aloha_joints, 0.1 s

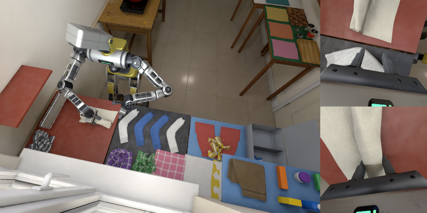R joints 67 14 -73 81 66 -97 -31, 470 -30 798, 0 0 -100, 100 6 0, 45. L joints 42 60 -51 129 68 -73 -30, 383 160 837, 26 -37 -89, -96 -5 -26, 50. Torso joints 339. Base. Camera 781 557 1980, -43 -9 -90, -24 97 2
[0.738, 1.047, -0.896, 2.254, 1.179, -1.280, -0.525, 0.45, 1.165, 0.245, -1.278, 1.420, 1.153, -1.687, -0.539, 0.41, 0.339, 0.000, 0.000, 0.000]

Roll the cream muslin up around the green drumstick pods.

[0.752, 0.982, -0.930, 2.282, 1.081, -1.331, -0.447, 0.37, 1.164, 0.246, -1.279, 1.419, 1.151, -1.684, -0.539, 0.37, 0.338, 0.000, 0.000, 0.000]
